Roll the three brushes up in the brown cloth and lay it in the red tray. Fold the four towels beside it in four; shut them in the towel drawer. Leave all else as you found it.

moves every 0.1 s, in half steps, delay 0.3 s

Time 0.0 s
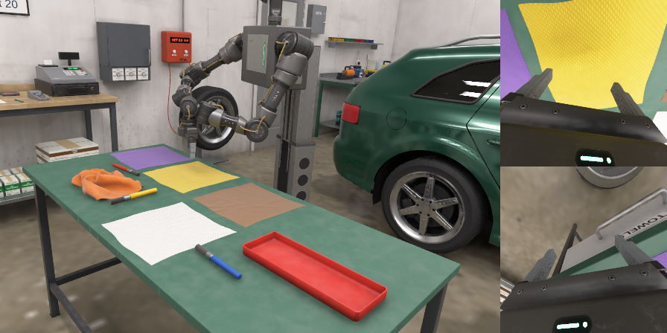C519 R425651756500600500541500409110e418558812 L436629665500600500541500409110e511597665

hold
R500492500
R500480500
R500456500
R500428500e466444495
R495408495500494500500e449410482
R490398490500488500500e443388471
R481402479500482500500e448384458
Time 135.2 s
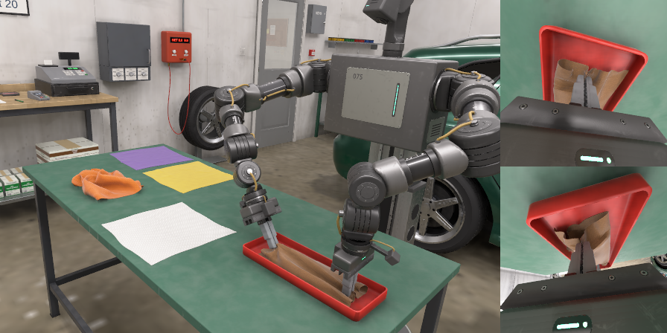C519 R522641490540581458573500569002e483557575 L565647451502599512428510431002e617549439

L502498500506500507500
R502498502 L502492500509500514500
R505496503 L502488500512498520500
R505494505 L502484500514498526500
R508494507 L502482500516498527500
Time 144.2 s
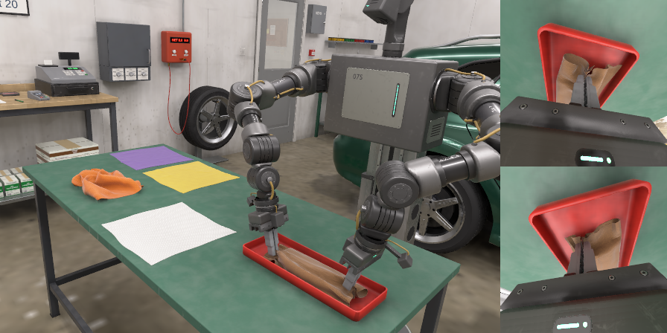C519 R522645490521596481573498569003e496550555 L564642450482596519428500431002e632549434

R503486503484500485500 L498496498508500507500
R502490502490500490500 L498496500505500505500
hold
hold
hold
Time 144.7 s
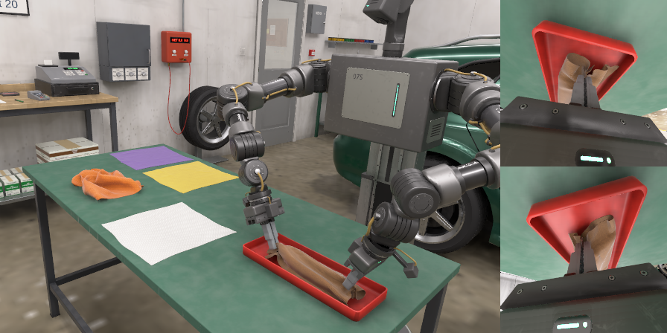C519 R523641491533588465573500569003e486554569 L564641450473592529427500431002e639551433

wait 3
L500500500
hold
R500498500 L500498500
R500494500 L500496500498500500500
R500488500498500502500 L500490500
R498484500497500505500e494480501 L500486500497500503500
R498478500497500507500e494478501 L500482498497500505500
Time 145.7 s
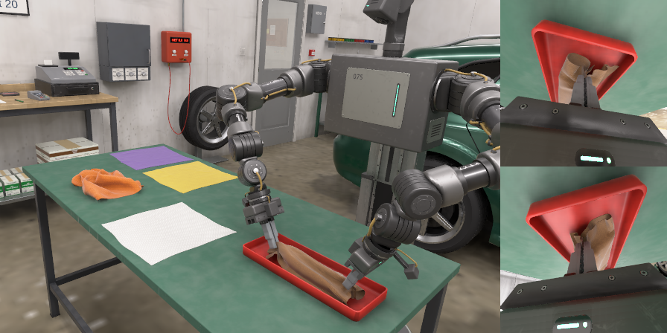C519 R523641491534587464573500569003e486554571 L564641450472591530427500431002e639552433

R498472500498500509500e495476497 L499478496495500505500
R498470498498500509500 L497472497493500508500
R498468498498500509500 L495470495493500508500
R493470497496500509500 L494472493493500508500e513480495
R492472493496500511500 L492474490493500508500
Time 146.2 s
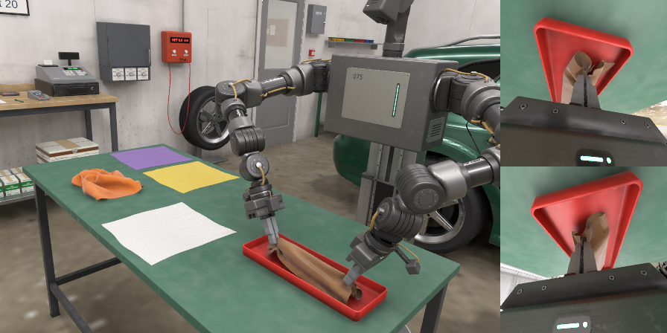C519 R523637490531588463573504569003e484551571 L563638449470591527427496431002e641550432

R490476492498500509500 L490480490493500506500
R492480493499500506500 L492486490495500505500
R493486495499500504500 L494492491
R495492497499500504500 L497494495
R498496498 L498496498
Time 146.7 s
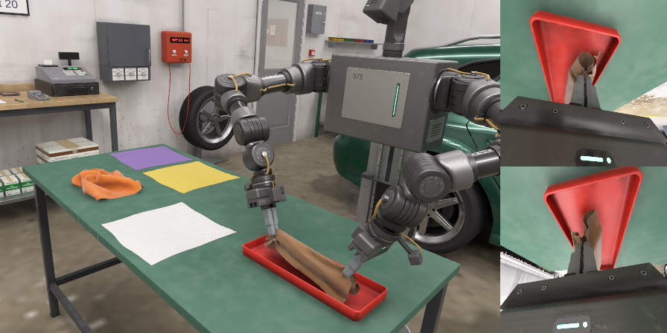C519 R521630489523589460572512568003e484545570 L561631447464591522428488432002e644546431

hold
hold
hold
hold
hold
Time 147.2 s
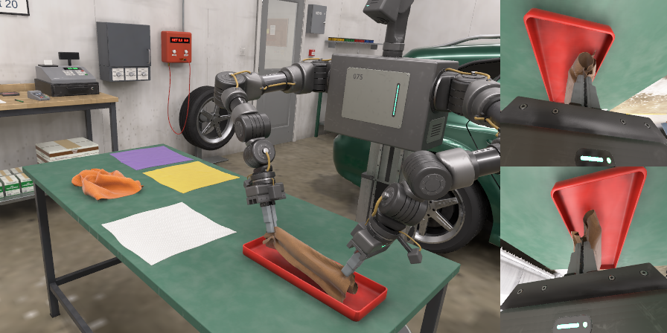C519 R520628488521589460572514568003e484544570 L561630446463590521428486432002e644546431

hold
hold
hold
hold
R500502500 L500502500498500500500
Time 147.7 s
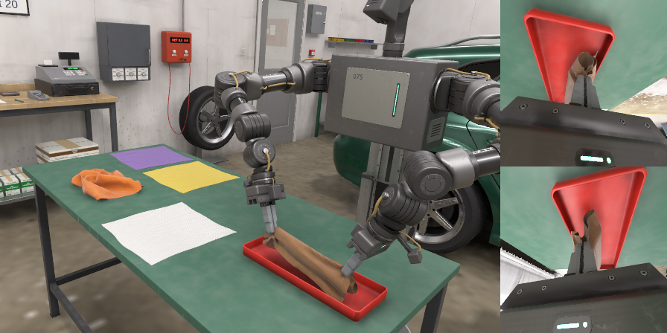C519 R520628488521589460572514568003e484544570 L561630446463590521428486432002e644546431

R498506500498500502500 L500504500
R498512500499502504500 L500510500496500501500
R498518500500502508500 L498514498494500501500
R502524502501502512500 L500520500490498502500
R507528505499502515500 L502522502488498503500
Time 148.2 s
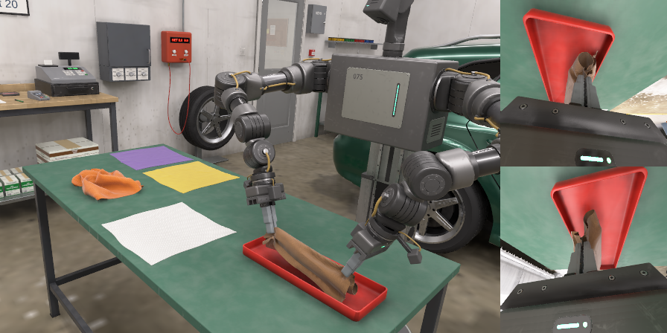C519 R520629488521589460572514568003e484544570 L561631446463591520428486432002e644546431

R513526512497502515500 L510524508486498503500
R518522517497502515500 L515522513486498503500
R519520521499502515500 L518520519486498503500
R520520518501502512500 L518518519486498503500
R520520518503502512500e514504481 L518518519488498503500
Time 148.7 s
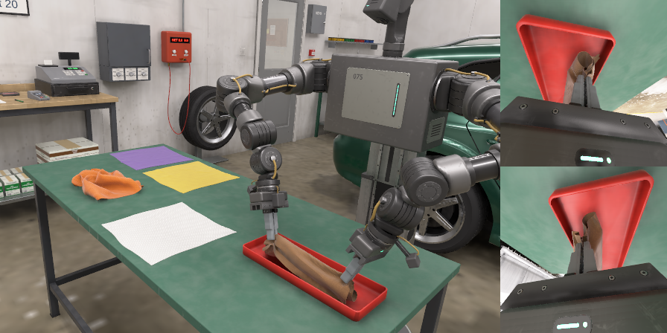C519 R521635489510590459571522567003e486547568 L561636447461591512429479433002e646549432

R522520518503502512500e516502478 L518518519488498501500
R523520520503502512500 L519520521490498500500
R520520518500502510500 L519520521490498500500
R521522520500502508500 L516520519492498500500
R518522519502502508500 L516518515494498499500
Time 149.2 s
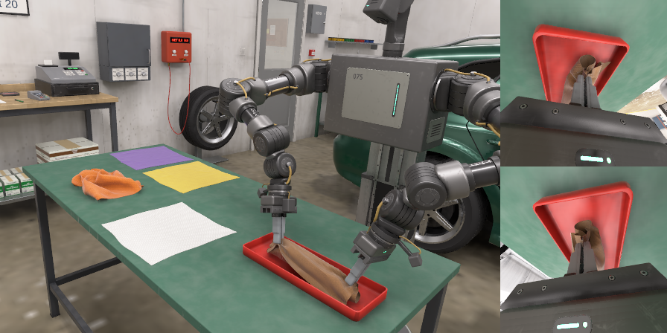C519 R526640494501591459569529566003e488549564 L565640451459591503431471434002e648552432

R518520517501502506500 L513518512496498499500
R513516512 L510516508496500501500
R508512509500502502500 L506510507496500501500
R506508507500500502500 L503506503
hold
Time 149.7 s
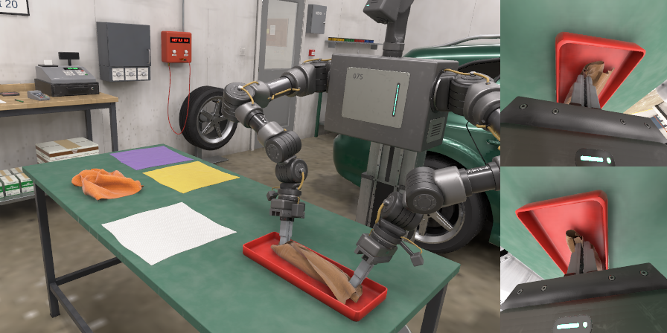C519 R531644498494591460568533565003e491552561 L569645455459591496432467435002e649555433

R500504502 L500502500
L500502500
hold
hold
R495500497500500500513 L498500498500500500514
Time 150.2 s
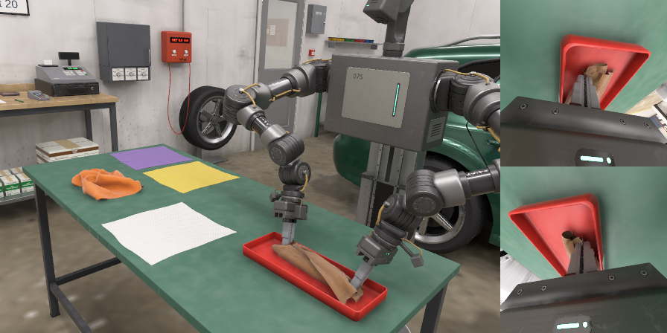C519 R532646499493591459568534565003e492554561 L570646456459591495432466435002e650557433

R493500495 L495500495
hold
hold
R500500498
hold
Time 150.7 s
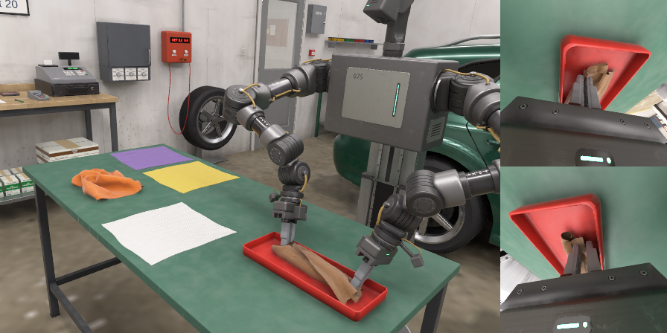C519 R531646499493591460568534565016e492554561 L570646455459591495432466435016e649557433

R500496502 L502496500
R499488504502500500503 L503490497502500498500
R495476505503500497500 L505478497503500495500
R493466506507500494503 L507466496505500495505e496466493
R492452502510500490500 L503452495510500490500
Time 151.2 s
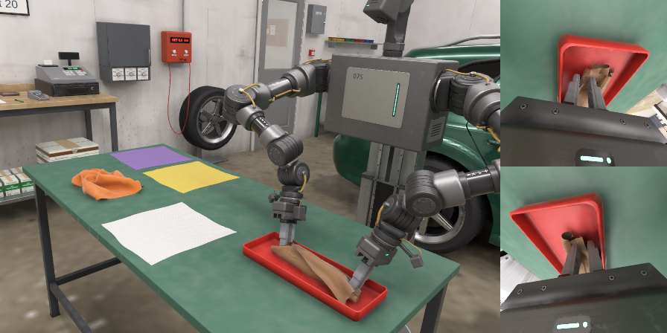C519 R531646499493591460568534565016e492553561 L570646455459591495432466435016e650556433

R493444497513500485503 L499444496514500487507
R490442492515500484500e493448497 L493442495515500484500
R487444486515500484500e497448495 L490444494515500484500
R486450485512500487500 L486448491513500485500
R487460486510500490500 L488458490510500488500
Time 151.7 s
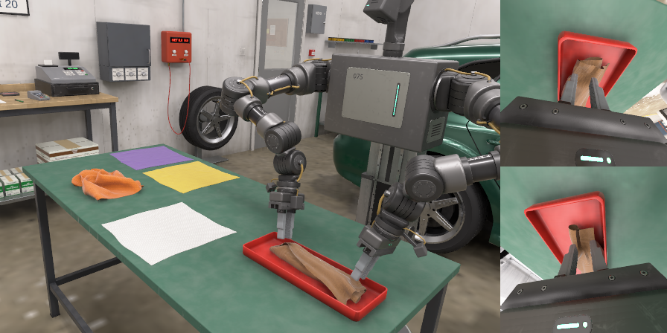C519 R530637499499594465570526567024e490546562 L570637454465594500430474434023e648549431

R488472490507500492500 L489472494507500492500
R492482493505500495500 L493484497505500495503
L498492498
hold
R500500500
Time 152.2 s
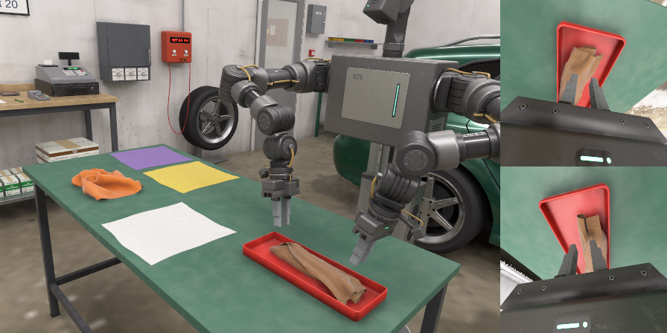C519 R527626496508596474572512568024e489537561 L568626452475596509428488432023e641540431

hold
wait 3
R499502494500500498503 L498502498
R497506488501500494500 L493506495502500498505
R493512479501500487500 L488512492503500497500
R492518471504500481500 L483516487505500495508
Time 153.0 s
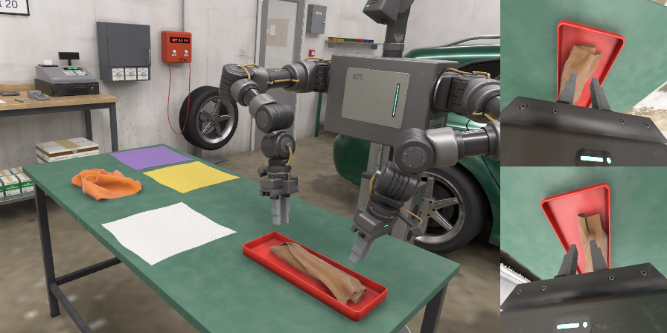C519 R526625496509597475572511569024e489536561 L567625452476596511428490432026e641540431

R487524460505500474500 L477524480505500495500
R487526452504500472500 L473528477507500492504
R486524454502502473500 L475526479507500492500
R490518461501502477503 L480520484505500495500
R492514473501500484500 L487514488503500497500
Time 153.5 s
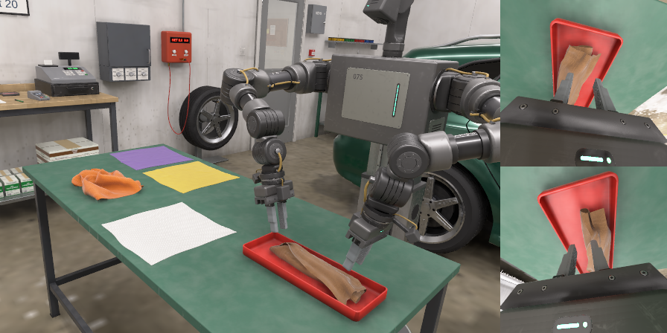C519 R524628490521595478573500569027e490541560 L564628450479597513428494431038e636541432

R496508482500500490500 L492508493502500498500
hold
hold
hold
hold
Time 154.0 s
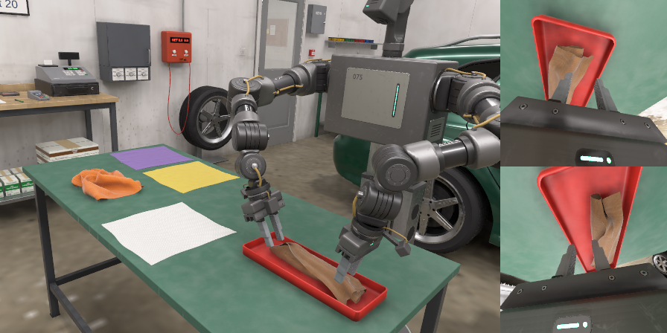C519 R522633482537591479572487568030e496547554 L560633446483597518427500431042e629543434

R500500500 L500500500
hold
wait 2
R505500503500500502500 L500502502
R510500506501500504503 L503504503500500500497
R519500510500500508500 L505510505500500498500
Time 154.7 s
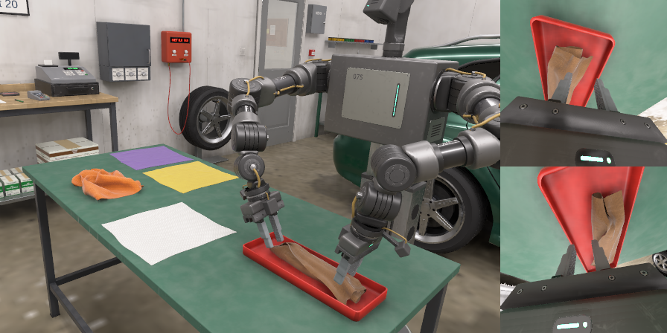C519 R522633481537590479572486568030e496547554 L560633446483597517427500431042e628543434

R527502513501498514505 L509516504
R536502517500498520500 L510524506497500497496
R541504520501498524500 L511530506495500497495
R541514520505500525500e522488477 L509534504
R537524519509500523500 L507534503
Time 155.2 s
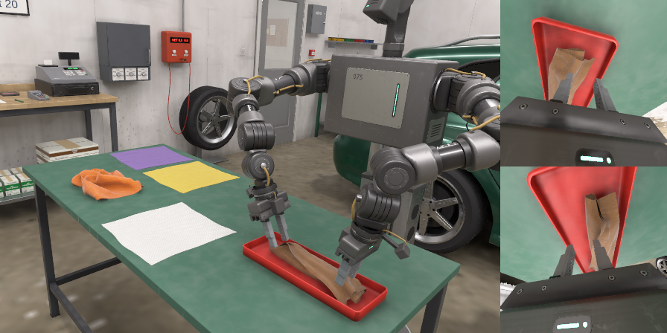C519 R526633483531593480572491568035e495546555 L561635447484597517427500431035e628544434

R523532511509500514500 L502530502
R510536506506500507500 L502526502
R500530502 L500516500
R498520500500500500493 L498510500500500498493
hold
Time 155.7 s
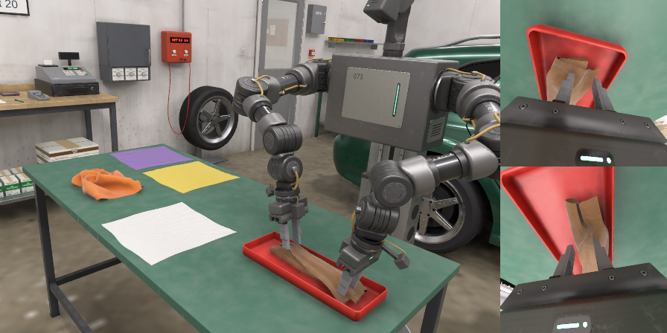C519 R534638487515598484573500568035e500545550 L562643447485598515427500431034e628549435

R500502500500500500486 L498502498500500500486
hold
R500500500500500500490 L497500497500500500493
R500500498500500500490
R498500498500500500494 L498498498500500500487
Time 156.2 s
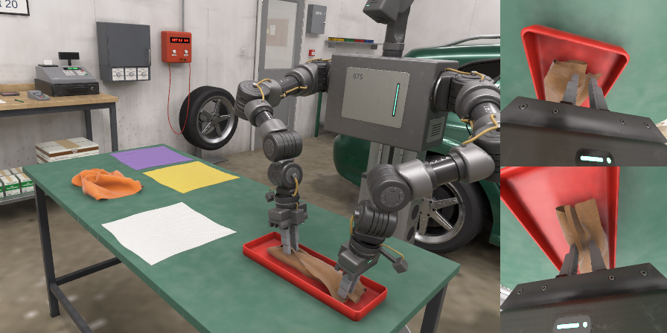C519 R534642487514598485573500568021e502548549 L562645447486598515427500431020e627550436

R498500500500500500494 L498500498
L497500497
R500498500
hold
hold
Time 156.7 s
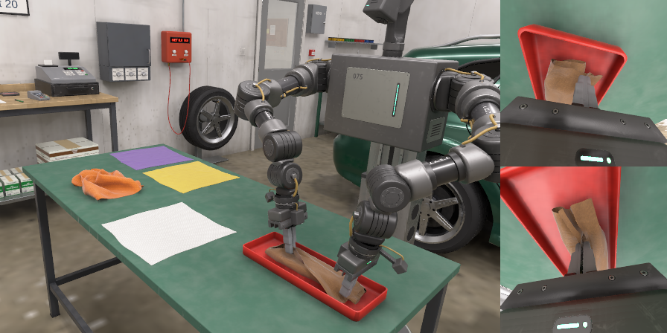C519 R534642487514598485573500568002e502548549 L561645446486598515427500431000e626550436

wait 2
R500500498 L500498500
R497500497502500498500 L500496500500500500510
R492498493503500497500 L502494500500500500507
R490496490505500495500 L504492501500500500510
R487496488505498495500 L506488501500500502500
R487498486507500494500 L508484500500500502505
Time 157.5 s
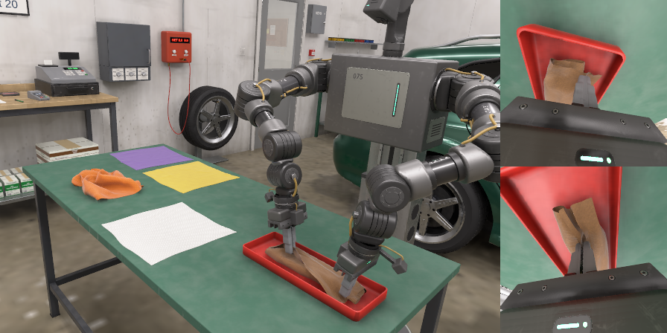C519 R533642486515598486573499568002e503548548 L561645446486598515427500431008e626550436

R485498487507500494500 L508482500
R485498487507500492500 L508480500502500502506
R485500487505500493500 L508480500e513482493
R484502485505500495500 L508480500502500502505
R486502485505500495500 L508482500
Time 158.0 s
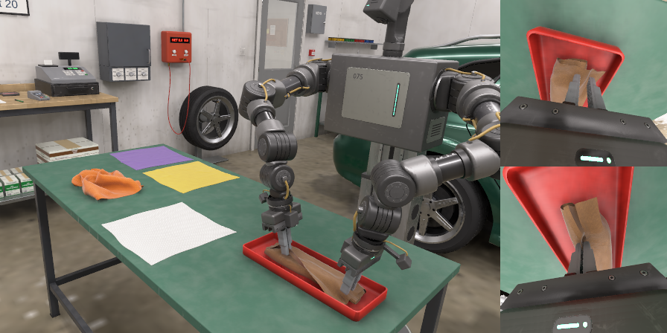C519 R530641483520597491572491569002e507548545 L563641446485598516427500431021e629548435

R485502487505500495500 L508484500502500502503
R487504488505500495500 L506486501
R487504488503500497500 L504488499
R490502492503500497500 L504492499
R495500495 L502494502
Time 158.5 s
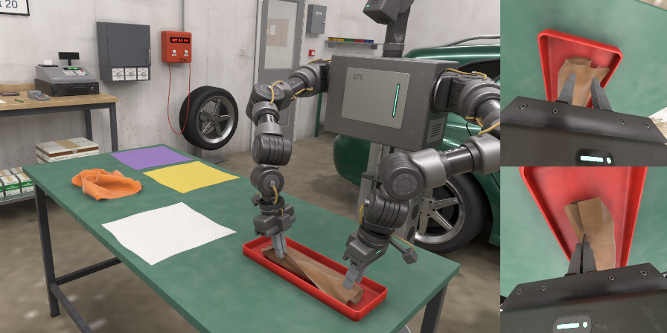C519 R526642480525597495572485568002e512548541 L565637446483597517427500431029e632545433

hold
hold
R498500500 L500500500
hold
hold
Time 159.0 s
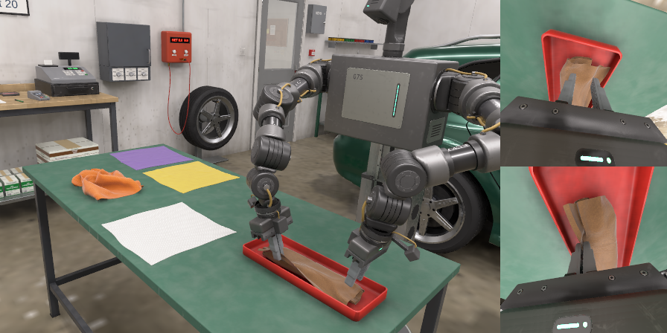C519 R525642478527596497571483568002e518550538 L565636446483597517427500431029e633544433

hold
R500500500500500500516 L500500500500500500503
L500500502500500500505
hold
L503502503498500498505
L503502503497500497500
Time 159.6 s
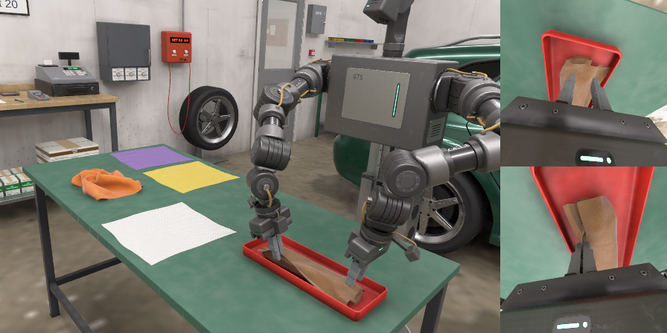C519 R525642478527596497571483568002e518550538 L565636446483597518427500431033e633544433

L503504503497500497507
R500494500 L503504503497500497500
R498488500498500502509 L505504505495500497506
R495476503497500505500 L505504505495500497500
R492468510494500510524 L505504505495500497507
